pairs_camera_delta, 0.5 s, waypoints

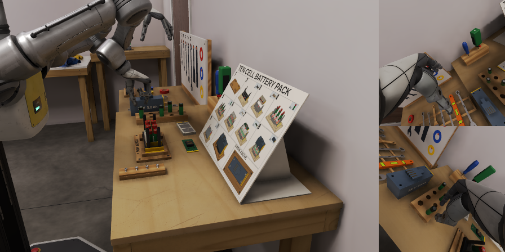R -198 -99 1231, 2 94 35, 86 -20 47, 14, tips 15 29 134, 16 72 135, 7 47 80, -11 43 71. L -148 -393 1355, 2 93 36, -98 9 -19, 104, tips 9 10 133, 25 -112 135, 6 -113 135, -11 -113 131. Base. Camera 448, -2 -93 -36

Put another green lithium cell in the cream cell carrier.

R: position x=-1 y=-1 z=+13 rotation rx=+0.9 ry=-1.1 rz=-0.4 grip=+1 thumb thumb_x=+0 thumb_y=+0 thumb_z=+0 index index_x=+0 index_y=+0 index_z=+0 middle middle_x=+0 middle_y=+0 middle_z=+0 ring ring_x=+0 ring_y=+0 ring_z=+0 | L: position x=+0 y=+0 z=-1 rotation rx=+0.0 ry=+0.1 rz=-0.1 | base forward=+0 left=+0 turn_left=+0.0
